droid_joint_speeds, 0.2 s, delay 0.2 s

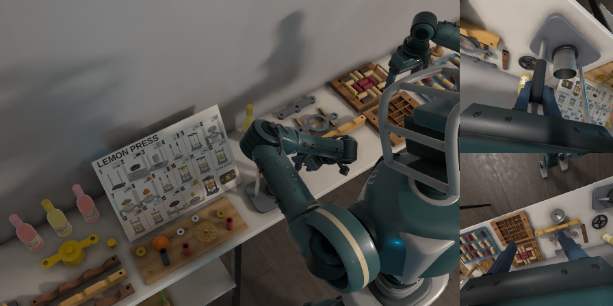R joints 98 74 -85 110 97 -101 42, 399 -362 331, 0 0 -100, 9 100 0, 82. L joints 92 -5 -121 102 51 -87 134, 431 -24 154, 64 19 -74, -28 96 0, 23. Torso joints 487. Base. Camera -160 587 1321, 50 -30 -81, -53 -85 -1

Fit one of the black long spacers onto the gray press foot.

[0.00, 0.00, 0.00, 0.00, 0.00, 0.00, 0.00, 0.25, -0.28, -0.07, -0.17, -0.25, -0.21, 0.11, 0.05, 0.89, 0.002, 0.000, 0.000, 0.00]
